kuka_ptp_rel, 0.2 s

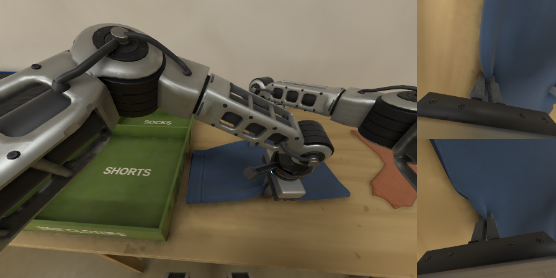R joints 90 25 -97 64 -82 91 -56, 530 -169 816, -15 -1 -99, -98 -9 15, 5. L joints 108 -21 -111 83 -78 68 10, 335 -167 816, 15 0 -99, 99 1 15, 8. Torso joints 299. Base. Head 0 40. Camera 124 0 1181, 76 0 -65, 0 -100 0

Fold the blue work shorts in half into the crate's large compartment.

R: GRIP(7.0)
L: PTP_REL {A1 -0.02, A2 0.03, A3 -0.02, A4 -0.04, A5 -0.01, A6 0.00, A7 -0.07}
L: GRIP(6.3)
